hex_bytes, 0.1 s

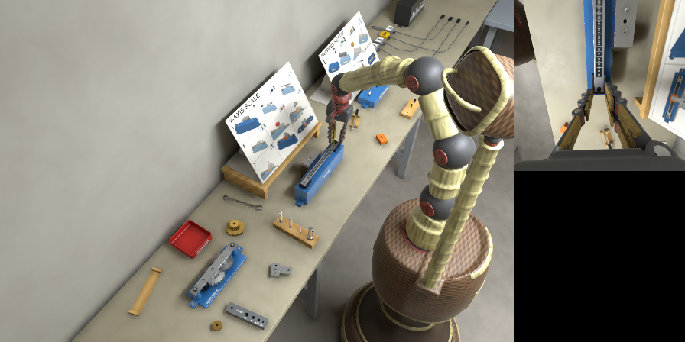R 238 1349 1352, -1 100 1, -84 -1 54, 26. Base. Camera 1472, -5 75 66, 100 7 0

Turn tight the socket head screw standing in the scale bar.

7FE8168018027FE539CE7800800800
